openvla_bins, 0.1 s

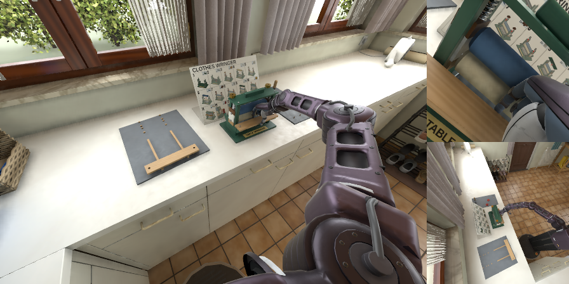R 220 -111 766, -6 64 77, -48 -69 54, 31, tips 13 9 104, 14 68 105, 5 37 53, -8 36 47, -18 35 43. Base. Head -28 46. Camera 562, 0 -69 -72

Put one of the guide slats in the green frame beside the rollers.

128 127 127 128 128 128 108 128 128 128 128 127 128 128 128 130 128 128 128 128 128 128 128 128 128 128 128
